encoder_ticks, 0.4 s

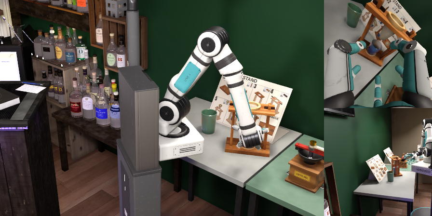R joints 48 21 138 65 74 -51, 409 -59 183, 46 79 -41, 75 -59 -28, 100, tips 0 -58 146, 55 -18 146, 34 47 146, -34 47 147, -55 -18 147. Torso joints 644. Base. Camera -513 -1512 1110, 29 85 -43, 95 -32 1
2594,2284,3615,2790,2889,1471,100,0,-58,146,55,-18,146,34,47,146,-34,47,147,-55,-18,147,644,0,0,2048

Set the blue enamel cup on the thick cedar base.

done
